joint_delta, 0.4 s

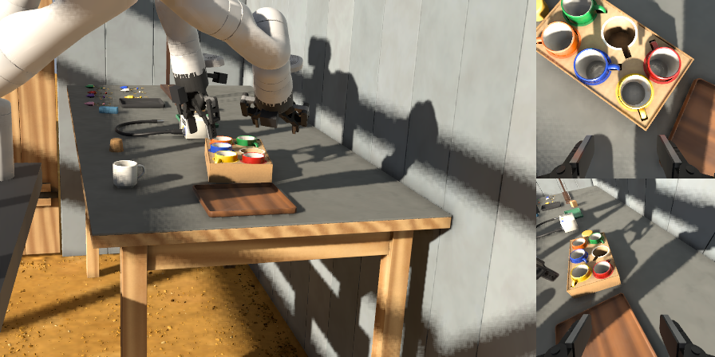R joints -26 52 -50 76 -13 43 71, 690 -119 184, 24 73 -64, 92 -38 -9, 72. L joints 53 36 34 86 -9 54 -52, 560 92 125, 23 12 -97, 51 -86 1, 67. Camera 348 -1595 502, 21 94 -28, 98 -20 5

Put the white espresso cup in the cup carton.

R500499500501500499500500 L630442524608537476389500
